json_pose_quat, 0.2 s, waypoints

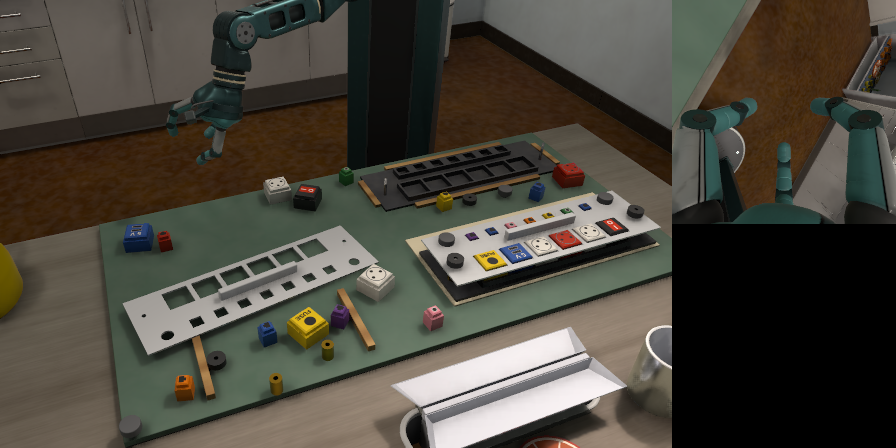R 430 -272 856, -1 -59 -80, -64 -61 46, 72, tips 0 -45 153, 38 22 152, -38 22 152. Base. Camera 1344 349 1457, -75 -27 -61, -33 94 -1
{"arm": {"position": [0.430, -0.272, 0.856], "rotation": [0.296, 0.892, -0.325, 0.101], "gripper": 0.072, "thumb": [0.000, -0.045, 0.153], "index": [0.038, 0.022, 0.152], "middle": [-0.038, 0.022, 0.152]}, "base": [0.000, 0.000, 0.000]}

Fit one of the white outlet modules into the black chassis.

{"arm": {"position": [0.429, -0.221, 0.838], "rotation": [0.217, 0.869, -0.436, 0.087], "index": [0.038, 0.021, 0.153], "middle": [-0.038, 0.021, 0.153]}}
